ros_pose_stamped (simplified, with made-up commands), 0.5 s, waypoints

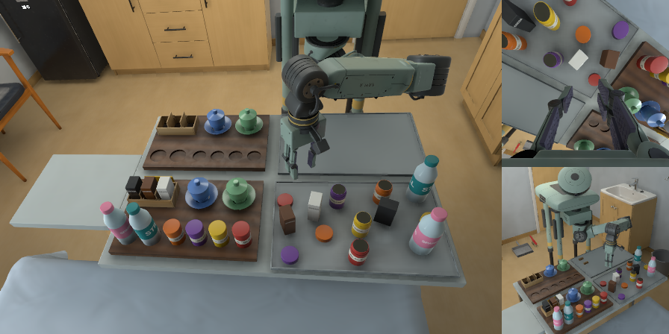R 671 -39 184, 0 -1 -100, 58 -82 1, 43. Base. Camera 1206 -3 804, -63 -19 -76, -18 98 -10
pose: {position: {x: 0.6712, y: -0.0387, z: 0.1839}, orientation: {x: 0.953, y: 0.302, z: 0.000, w: 0.004}}
gripper: {position: 0.0428}
base: {forward: 0.0000, left: 0.0000, turn_left: 0.000}

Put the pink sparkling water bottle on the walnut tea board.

pose: {position: {x: 0.7263, y: 0.1440, z: 0.2101}, orientation: {x: 0.990, y: 0.144, z: -0.001, w: -0.002}}
base: {forward: -0.0002, left: 0.0000, turn_left: 0.000}
